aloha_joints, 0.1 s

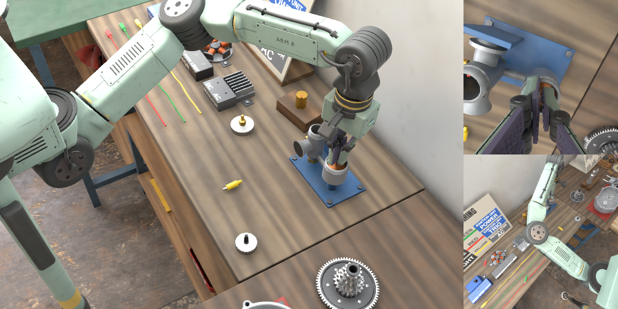R joints -4 114 84 81 -113 -99 -89, 646 -353 956, 0 0 -100, 15 -99 0, 2. Torso joints 559. Base. Camera 93 -710 1710, 40 50 -77, 77 -64 -2
[-0.073, 1.997, 1.462, 1.414, -1.981, -1.735, -1.545, 0.02, 0.559, 0.000, 0.000, 0.000]

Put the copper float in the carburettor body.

[-0.073, 1.998, 1.461, 1.414, -1.981, -1.735, -1.545, 0.10, 0.559, 0.000, 0.000, 0.000]
